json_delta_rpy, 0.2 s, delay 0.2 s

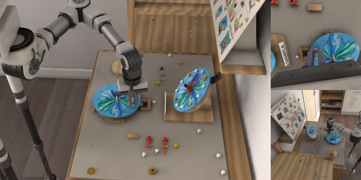R 629 30 71, 1 0 -100, -98 -20 -1, 13. Base. Camera 658 -942 1089, -1 72 -70, 100 1 -1

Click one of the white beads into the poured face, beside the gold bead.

{"arm": {"position": {"x": -0.7, "y": -0.5, "z": -4.1}, "grip": 0.00}}
